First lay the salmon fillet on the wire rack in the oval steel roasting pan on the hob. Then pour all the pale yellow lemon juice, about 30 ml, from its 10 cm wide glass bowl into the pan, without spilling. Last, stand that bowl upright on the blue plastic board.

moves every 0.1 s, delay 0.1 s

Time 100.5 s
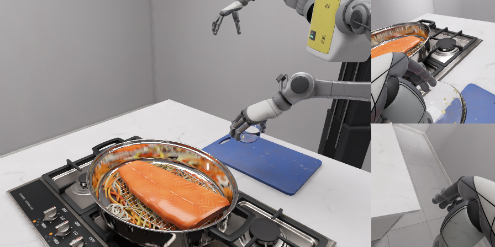C526 R556552618500600500400500498103t509490633i525612635m507613635r489613631e604490703 L557612463487589543595500530089t509509633i525404635m506404636r489410631e673559422

L528537519516501505500t500486503
L520533515t500486503m501505500
L513527510t500486503
L507520505t500486503
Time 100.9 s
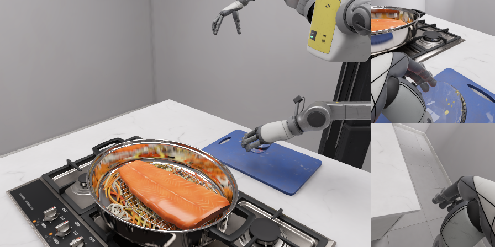C526 R556552618500600500400500498103t509490633i525612635m507613635r489613631e604490703 L568627472482577561596500528089t509509633i525404635m507404636r489410631e686569429

L503514502t500485503
L501508500t500485503
L501504500t500486503
L501502500t500486503
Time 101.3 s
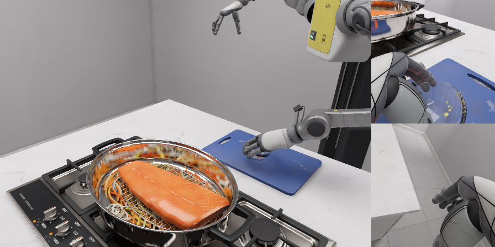C526 R556552618500600500400500498103t509490633i525612635m507613635r489613631e604490703 L569634473482577561596500528089t509509633i525404635m507404636r489410631e687573431

Lt500486503
L501502500501500500500t500486503i498510500
Lt501485503
Lt501485503
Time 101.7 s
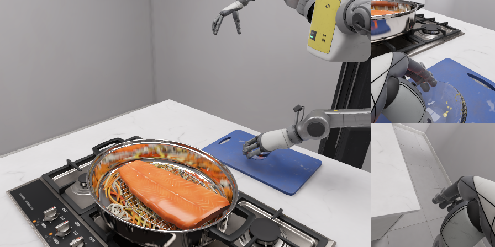C526 R556552619500600500400500498103t509490633i525612635m507613635r489613631e604490703 L569634473482577561596500528089t509509633i525404635m507404636r489410631e686573431

Lt501485503
Lt501486503
Lt501486503
Lt500493502i499505500m500502500r500501500
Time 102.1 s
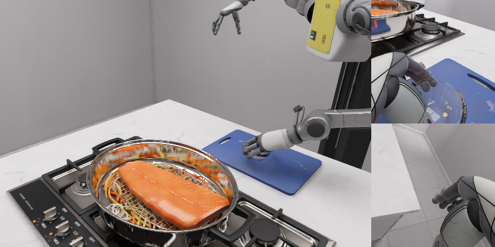C526 R556552619500600500400500498103t509490633i525612635m507613635r489613631e604490703 L569634473482576562596500528088t509509633i525404635m507404636r489410631e686573431

Lt500499500i500500501m500501500r500500501
Lt500499500i500499500m500499500r500499500
Lt500499500m500499500
Lt500500499i500499499m500499500r500498499
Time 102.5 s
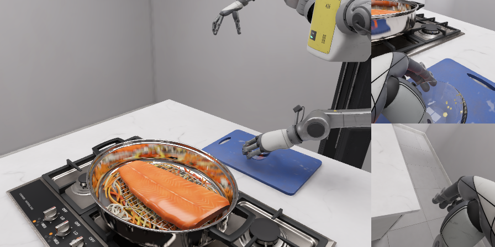C526 R556552619500600500400500498103t509490633i525612635m507613635r489613631e604490703 L569635473482576562596500528091t509511633i526403636m507404636r489410632e686573431

Lt500501499i500499500m500498500r500498500
Lt499506497i500495500m500495500r500494500
Lt499510495i499488500m500488500r500488500
Lt498513495i499484498m500483498r500483500
